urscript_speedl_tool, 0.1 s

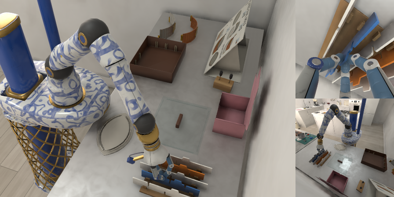R 52 1002 595, 27 94 -22, 36 11 93, 0, tips 0 -9 146, 4 5 145, -6 5 145. Base. Camera 1064, 0 71 71, 100 1 0

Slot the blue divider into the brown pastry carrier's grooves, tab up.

speedl(in_tool([-0.049, 0.011, -0.134, 0.00, 0.00, 0.00]), a=5)
rq_move(186)
set_thumb([0.000, 0.000, 0.000])
set_index([0.000, 0.000, 0.000])
set_middle([0.000, 0.000, 0.000])
set_base([0.000, 0.000, 0.00])
